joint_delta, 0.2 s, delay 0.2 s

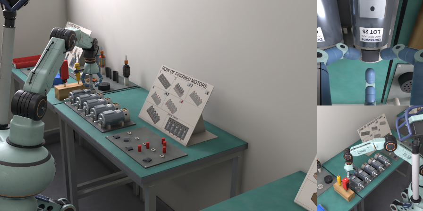R joints -42 39 67 -8 67 -17, 444 409 884, 0 0 -100, 47 88 0, 37, tips 0 -26 133, 23 13 133, -23 13 133. Torso joints 165. Base. Camera -571 -1835 1722, 51 78 -36, 84 -55 0

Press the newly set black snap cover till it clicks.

R501502501502498498478t500510499i490495499m509495500 B500500500
